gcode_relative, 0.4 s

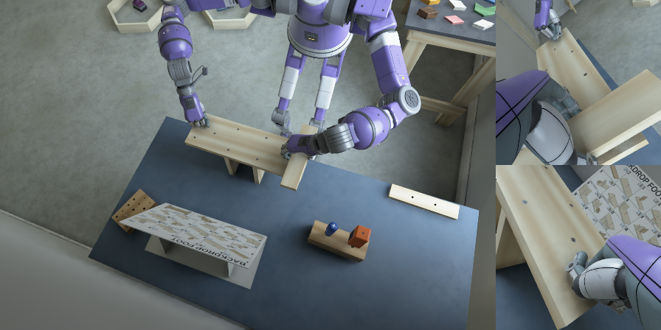R 502 -282 163, 0 -1 -100, 82 58 -1, 0, tips 39 80 88, 21 44 63, 6 41 64, -10 38 59. L 529 111 221, -1 2 -100, 1 100 2, 48, tips 15 -13 124, 20 -76 125, 4 -76 125, -13 -76 121. Base. Camera 1007 196 1194, -36 -22 -91, -37 93 -8

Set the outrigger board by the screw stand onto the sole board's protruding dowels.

T1 G91 G1 X-1.1 Y0.8 Z-2.0
T2 G91 G1 X-0.5 Y0.1 Z-2.1 A-0.5 B-0.1 C0.0 S33.1
